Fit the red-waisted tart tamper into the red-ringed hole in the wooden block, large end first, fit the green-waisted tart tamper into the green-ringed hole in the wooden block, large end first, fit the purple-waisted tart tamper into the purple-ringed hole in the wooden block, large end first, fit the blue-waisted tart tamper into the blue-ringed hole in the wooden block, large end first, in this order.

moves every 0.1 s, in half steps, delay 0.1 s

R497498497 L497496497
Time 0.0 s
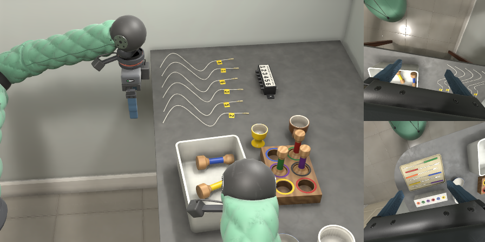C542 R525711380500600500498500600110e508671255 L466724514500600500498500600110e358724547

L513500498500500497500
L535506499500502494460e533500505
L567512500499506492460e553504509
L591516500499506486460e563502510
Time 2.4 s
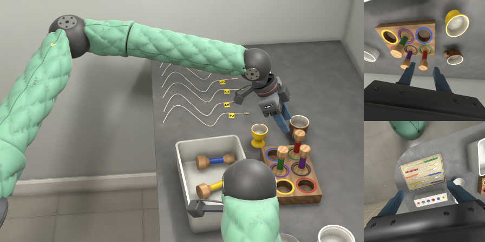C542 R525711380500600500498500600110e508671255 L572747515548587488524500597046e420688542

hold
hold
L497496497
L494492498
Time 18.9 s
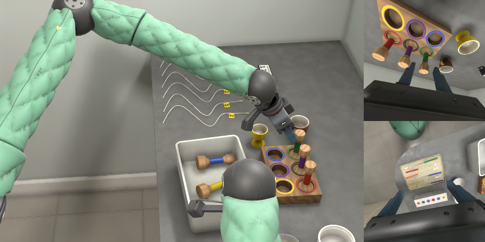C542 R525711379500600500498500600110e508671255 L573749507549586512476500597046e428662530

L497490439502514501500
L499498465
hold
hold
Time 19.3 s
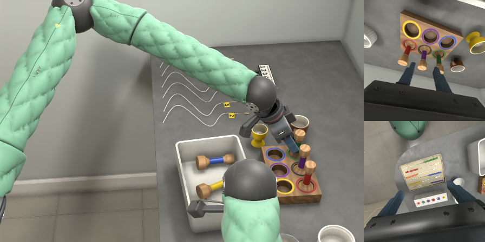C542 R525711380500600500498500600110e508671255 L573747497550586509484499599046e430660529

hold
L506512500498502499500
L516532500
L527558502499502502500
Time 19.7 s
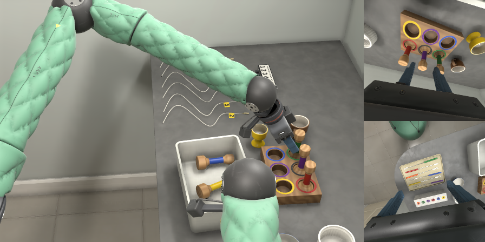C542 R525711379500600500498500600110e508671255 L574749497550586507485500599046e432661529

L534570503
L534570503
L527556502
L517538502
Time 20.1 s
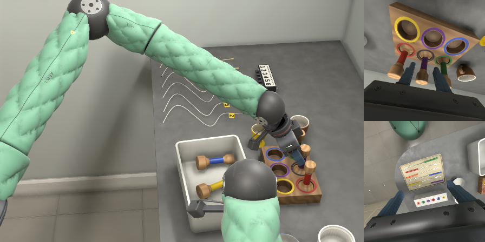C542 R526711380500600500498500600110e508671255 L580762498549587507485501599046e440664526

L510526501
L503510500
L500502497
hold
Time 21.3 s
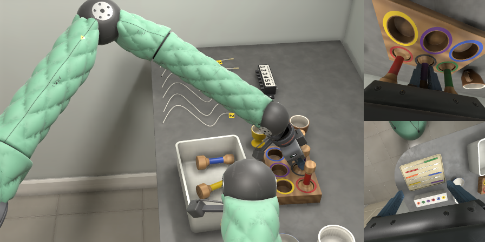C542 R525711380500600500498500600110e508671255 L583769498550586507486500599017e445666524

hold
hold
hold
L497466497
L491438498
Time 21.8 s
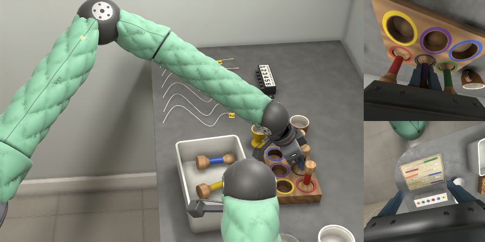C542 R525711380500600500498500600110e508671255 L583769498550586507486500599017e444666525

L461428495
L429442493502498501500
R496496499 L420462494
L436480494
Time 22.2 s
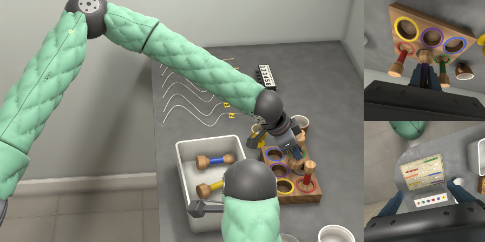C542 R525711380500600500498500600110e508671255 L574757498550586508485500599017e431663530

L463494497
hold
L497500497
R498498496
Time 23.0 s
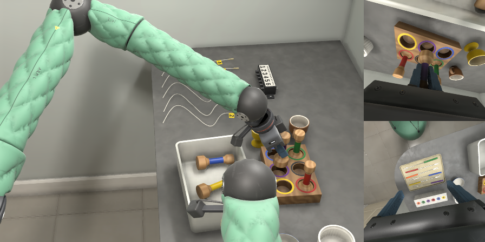C542 R525711380500600500498500600110e508671255 L568756497549587508485500599017e427664531

hold
R498496499
hold
hold
L497508497
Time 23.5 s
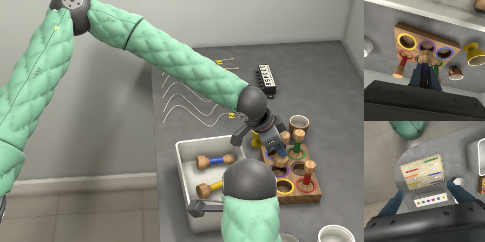C542 R525711380500600500498500600110e508671255 L568756497549587508485500599017e427664532

R497498497 L498522496497500500500
L500528497
L498526499
L497522497
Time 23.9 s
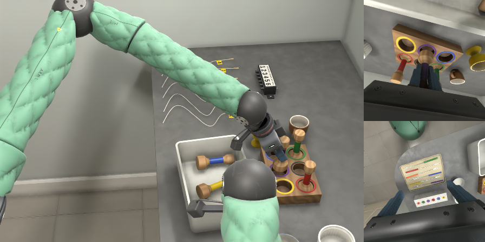C542 R525711380500600500498500600110e508671255 L568762497549587507485501599017e429665532

L497520497
L497518497
L497520497
L498518499
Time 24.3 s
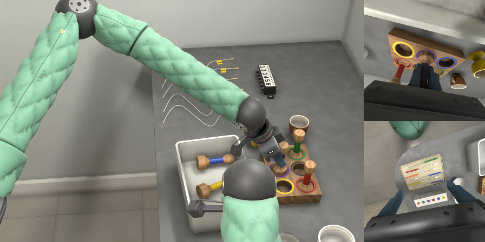C542 R525711380500600500498500600110e508671255 L568767497549587507485501599017e431667531

L498516499
L498510499
hold
L496498499
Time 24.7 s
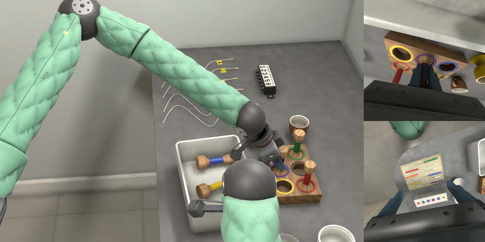C542 R525711380500600500498500600110e508671255 L568769497549587507485501599017e432667531

hold
L496498499499500502529
Le515510498
L497498497
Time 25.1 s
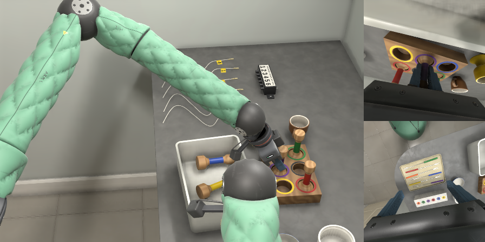C542 R525711380500600500498500600110e508671255 L568770497549587506485501599023e431667531

hold
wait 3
L498496499
hold
hold
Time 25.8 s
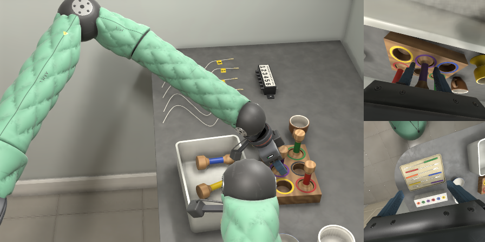C542 R525711380500600500498500600110e508671255 L568770497549587506485501599046e431668532

L498496499
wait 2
L491482498
L484466497
L474448493
L467434492
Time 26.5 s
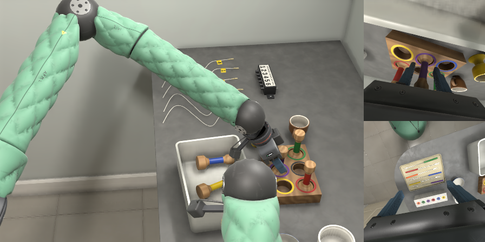C542 R525711380500600500498500600110e508671255 L566766497549587506485501599046e427667533

L463422494
L459422496502498501500
L445444502504496511500
L428470509506496524484
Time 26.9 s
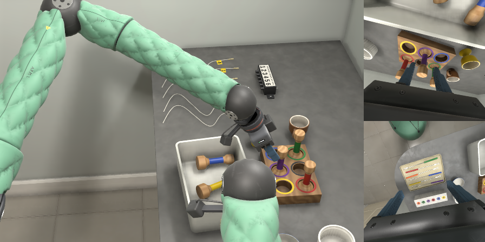C542 R525711379500600500498500600110e508671255 L560753496549587507485501599046e419666535

L419498517506494532500
L415512518508494536500
L413520520508494539500
L413518520508492536500
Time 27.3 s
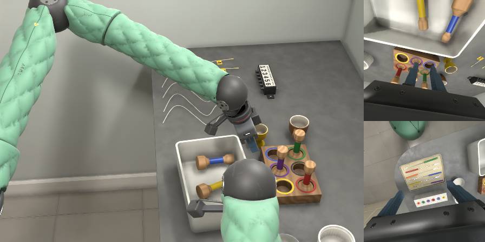C542 R525711380500600500498500600110e508671255 L542752500528595513481492598030e412663536

L413520520508492536500
L418518518508492536500
L434514514506494529500
L451508510506496521500
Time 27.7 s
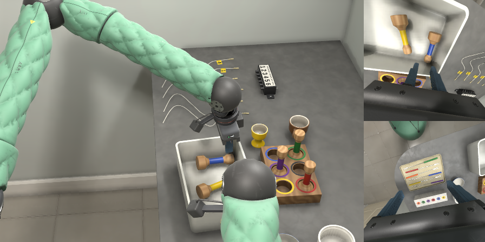C542 R525711380500600500498500600110e508671255 L526756504503598519480482596030e411661535

L471504506502498513500
L487498502
hold
hold
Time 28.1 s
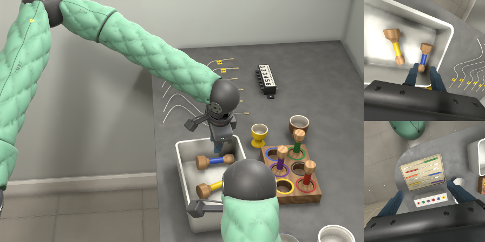C542 R525711380500600500498500600110e508671255 L521757506496598520480479596030e410660535

L499514502502500501500
L498534506
L495558509
L494572510
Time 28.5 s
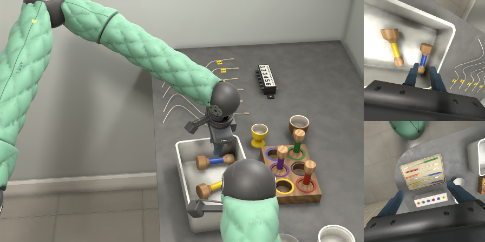C542 R525711379500600500498500600110e508671255 L521762506495598521480479596030e412662535

L494570510
L495554509
L496538505
L496526502
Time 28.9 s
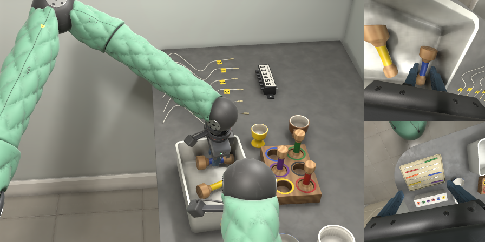C542 R525711380500600500498500600110e508671255 L520775509495598521480479596030e415666536

L497514500
hold
hold
L497494497500500500470
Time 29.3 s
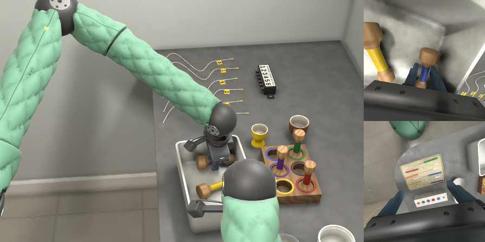C542 R525711380500600500498500600110e508671255 L520779509495598521480479596030e416667536

hold
hold
hold
L497496500
hold
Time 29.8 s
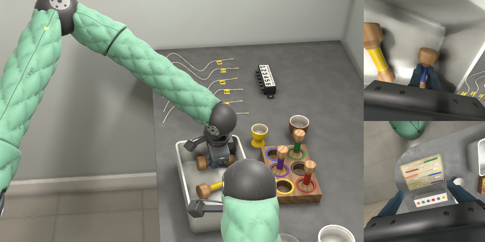C542 R525711380500600500498500600110e508671255 L520779509495598521480479596017e416667536

hold
hold
L492476493
L488454489
L485432487498496499500
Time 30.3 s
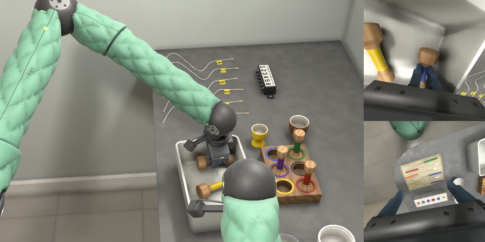C542 R525711380500600500498500600110e508671255 L520777509495598521480479596017e414666537

L482420487498490499500
L482408490497480497500
L483406498494470498500
L485416524493466496500
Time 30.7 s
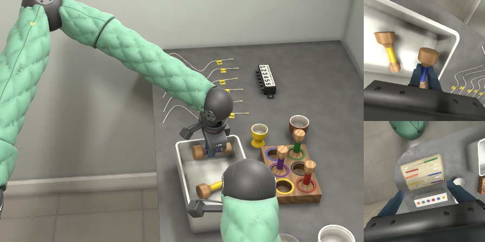C542 R525711379500600500498500600110e508671255 L517760507495598518470481594017e405663537

L485430553492464493500
L487454576492464493500
L490472587492464493500
L493504581494466495500
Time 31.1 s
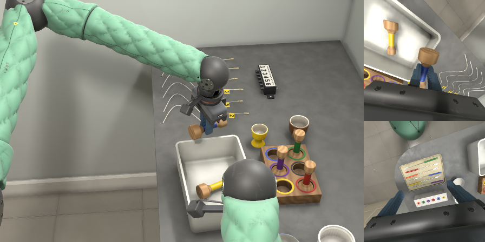C542 R525711380500600500498500600110e508671255 L514748519496599511446489584017e394669541

L493532571494464495500
L495562551494464495500
L495582533494464495500
L497592516494466495500
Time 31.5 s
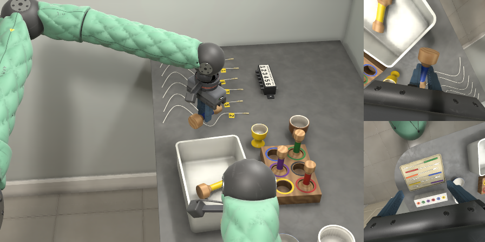C542 R525711380500600500498500600110e508671255 L514755531497600505429494570017e391676544

L496590507494470495500e516550512
L496572502495482496500e516540509
L494554500498490499500e516532506
L496536499e514526505
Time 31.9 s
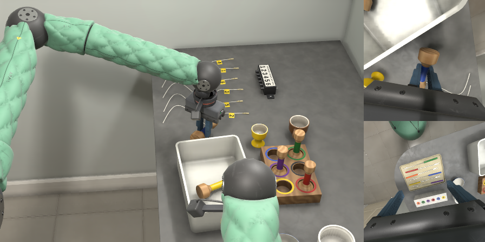C542 R525711380500600500498500600110e508671255 L514775534499600500416499554017e392686546

L495524496e516522503
L497510497e511512502
hold
hold
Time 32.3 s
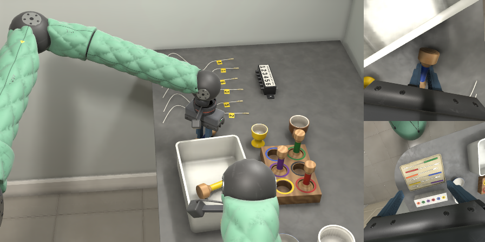C542 R525711380500600500498500600110e508671255 L514780534499600500415499553017e393688547

hold
L494496498501500498529
hold
hold
L496496499
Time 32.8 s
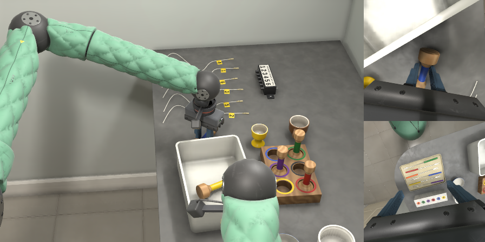C542 R525711380500600500498500600110e508671255 L514780534500600500415500553038e393688547

hold
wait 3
L496494499493500505500
L494494498486500507500
L494494498479500511500
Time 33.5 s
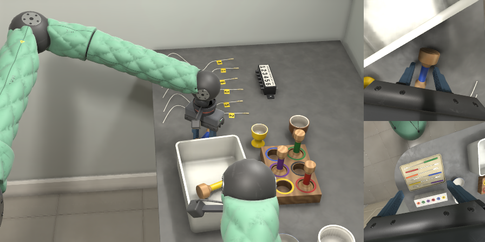C542 R525711379500600500498500600110e508671255 L514780534498600497415499553046e393690547

L493492499473500516500
L494492498470500519500
L494494498470500519500
L495492496469500518500
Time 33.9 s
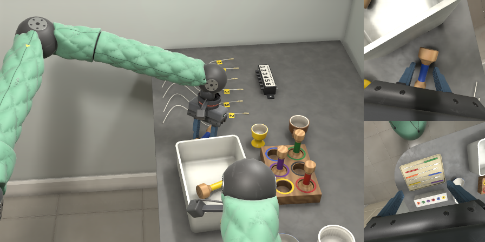C542 R525711380500600500498500600110e508671255 L514780534488597481415500553046e397692547

L495494496467500519500
L494494498467500519500
L495494496469500521500
L494494498470500519500
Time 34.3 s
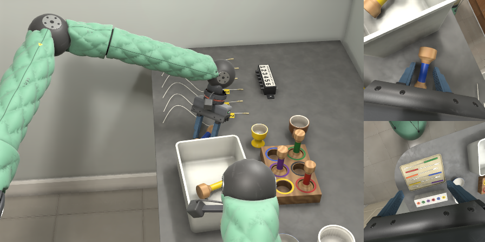C542 R525711379500600500498500600110e508671255 L513780533475588460415500553046e407689545

L495494496469500518500
L497494497469500518500
L497494497470500519500
L497494497477500514500
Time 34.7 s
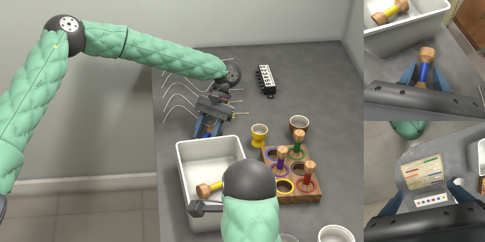C542 R525711380500600500498500600110e508671255 L513779533463571440415500553046e421689542

L496494499482500511500
L496494499490500505500
hold
hold
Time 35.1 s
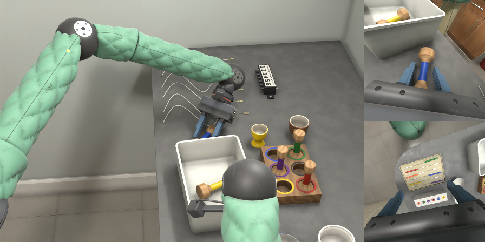C542 R525711380500600500498500600110e508671255 L513779533458561433415500553046e424690541

L496496499500500500460
L497496497500500500460
L497496497500500500460
hold
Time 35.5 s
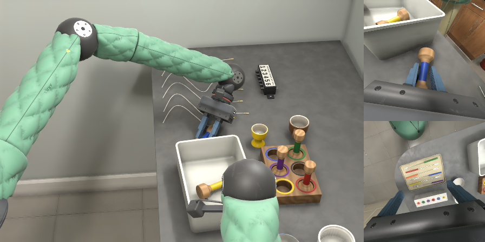C542 R525711380500600500498500600110e508671255 L513779533458561433415501553017e424690541

hold
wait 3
L496494499
L494494500
hold
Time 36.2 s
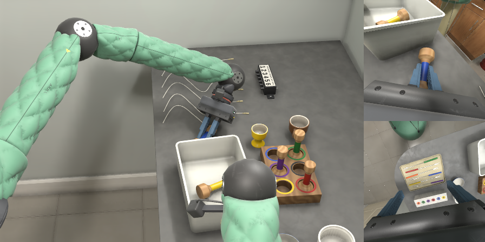C542 R525711380500600500498500600110e508671255 L513779533458561433415501553017e424690541

hold
hold
L497486497
L497472497
L498450499504502495500
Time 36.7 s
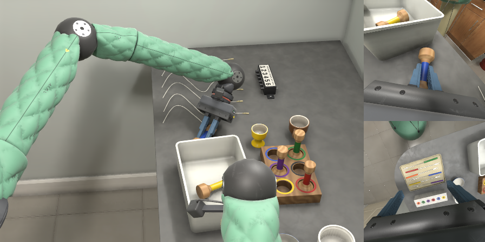C542 R525711380500600500498500600110e508671255 L513777533458561433415501553017e423689541

L500430500508504491500
L501422498514508483500
L504422498520510475500
L508426499524512470500
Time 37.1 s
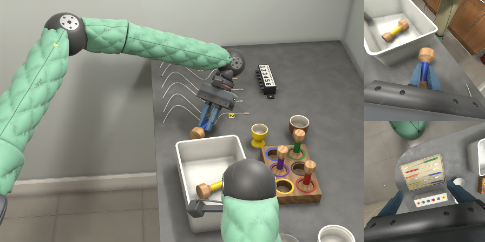C542 R525711379500600500498500600110e508671255 L514763533463572441418505557017e414686543

L510430501525512469500
L514436496524514470500
L518438495524514470500
L525438493524512470500
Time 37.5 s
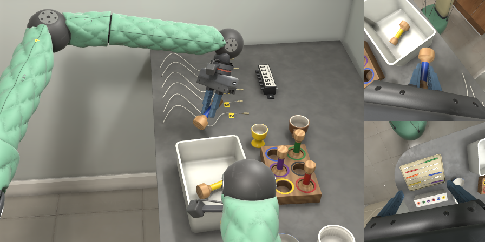C542 R525711380500600500498500600110e508671255 L518750533476587458426512567017e405685544

L530440489522512469500
L539446483523512467500
L547454480525512469500
L555470476525512469500
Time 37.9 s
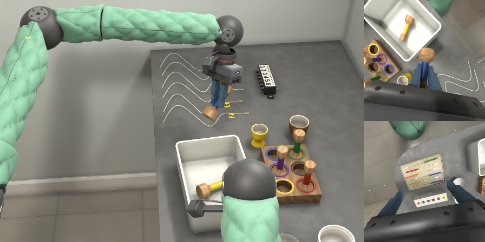C542 R525711380500600500498500600110e508671255 L526740530494596474436516575017e402682544

L560484470524514470500
L562498469522514469500
L563508470523512467500
L561516473523512467500
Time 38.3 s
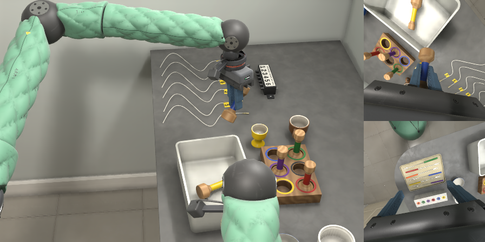C542 R525711380500600500498500600110e508671255 L537739525511599488445516582017e404678543

L559520472523512467500
L559522472523512467500
L559524472523512467500
L559524472523514467500
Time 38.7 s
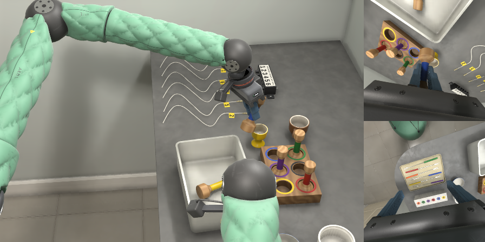C542 R525711380500600500498500600110e508671255 L552745519535593505457512590017e409674541

L555526474525512469500
L554528475525512469500
L548530476522512469500
L536532481518510473500
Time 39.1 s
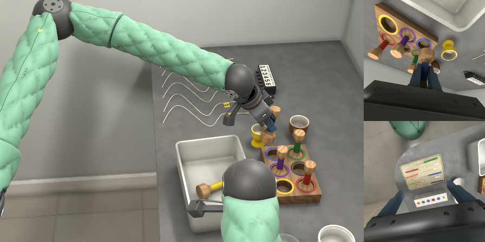C542 R525711380500600500498500600110e508671255 L563750515553583515467505594017e413672539

L521530489514508481500
L508516494508506488500
hold
hold
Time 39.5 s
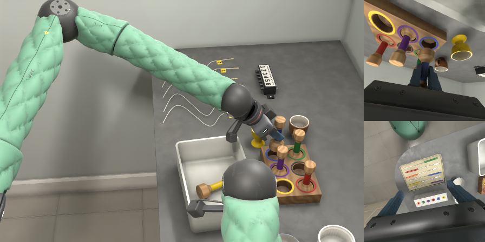C542 R525711380500600500498500600110e508671255 L567755513564575518472501596017e416674539

L496510499
L497524500502498501500
L497530500
L498526499
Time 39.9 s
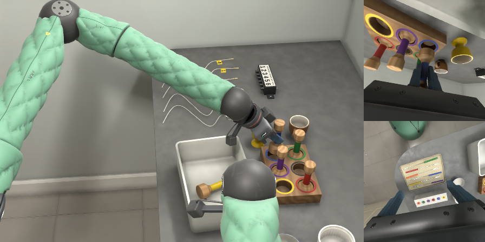C542 R525711379500600500498500600110e508671255 L567759513563575519471500596017e418675539

L497524497
L497520497
L497518497
L496518499
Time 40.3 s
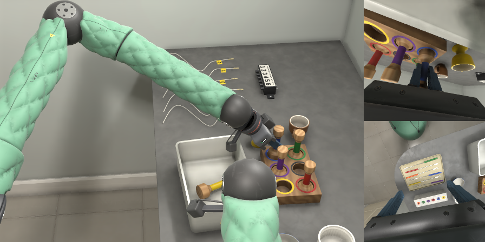C542 R525711380500600500498500600110e508671255 L567764513563575519471500596017e419676539

L497518500
L498516499
L498510499
hold
